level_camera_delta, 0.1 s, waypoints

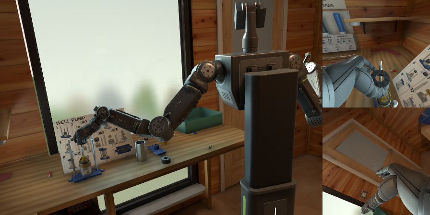R 744 194 1548, -78 -12 61, 59 16 79, 81, tips 13 -10 103, 18 89 104, 3 90 105, -11 90 102, -24 88 86. L -435 442 1157, -38 79 48, 78 0 63, 31, tips 12 -9 104, 12 -67 105, 5 -38 53, -8 -36 47, -18 -35 43. Base. Camera 656, -2 26 97, 100 8 0

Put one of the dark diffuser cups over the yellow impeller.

R501500500 L491536512500501500485t501490499i501511499m500501501r500500500l500500500 B500499499
